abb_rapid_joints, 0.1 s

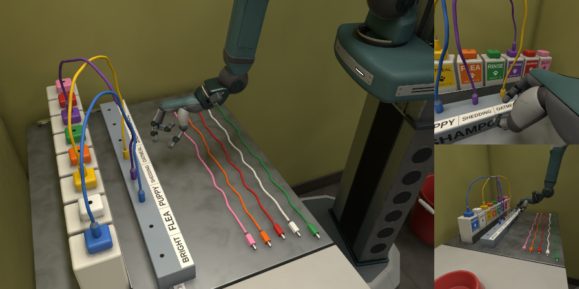R joints -6 55 115 -49 45, 642 92 114, 42 47 -78, 86 -49 16, 15, tips 15 26 124, 15 68 125, 6 43 74. Torso joints 742. Base. Camera 636 862 726, -13 -76 -64, -99 16 1
MoveAbsJ [-5.6,54.7,115.4,-48.6,45.4], vmax, fine, tool0;
g_MoveTo 14.7;
Set_thumb [14.9,25.8,124.4];
Set_index [15.4,68.0,125.2];
Set_middle [6.3,43.1,73.6];
Set_torso [742.2];
Set_base [0.0,0.0,0.0];

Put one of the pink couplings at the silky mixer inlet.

MoveAbsJ [-2.0,50.9,118.2,-43.5,34.6], vmax, fine, tool0;
g_MoveTo 14.6;
Set_thumb [15.3,25.9,124.4];
Set_index [15.3,68.1,125.5];
Set_middle [6.2,43.5,73.8];
